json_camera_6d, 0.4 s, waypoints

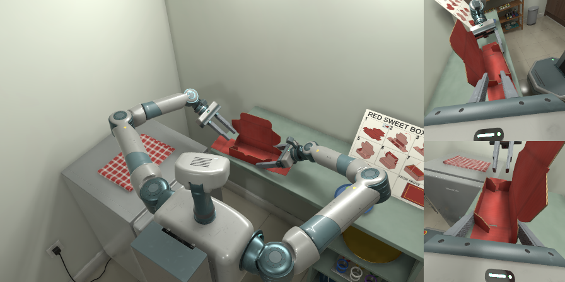R 244 75 1750, -67 12 73, 52 -63 58, 103. L 88 -30 1777, 74 67 6, -59 70 -41, 36. Base. Camera 1316, -9 -71 -70
{"right": {"position": [0.244, 0.075, 1.750], "rotation": [-0.533, -0.764, -0.363, 0.517, -0.634, 0.575], "gripper": 0.103}, "left": {"position": [0.088, -0.030, 1.777], "rotation": [0.316, -0.267, -0.911, -0.590, 0.696, -0.409], "gripper": 0.036}, "base": [0.000, 0.000, 0.000]}

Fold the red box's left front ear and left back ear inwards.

{"right": {"position": [0.245, 0.077, 1.752], "rotation": [-0.534, -0.765, -0.359, 0.520, -0.632, 0.574], "gripper": 0.099}, "left": {"position": [0.032, -0.047, 1.810], "rotation": [0.102, 0.017, -0.995, -0.673, 0.738, -0.057], "gripper": 0.039}, "base": [0.000, 0.000, 0.000]}
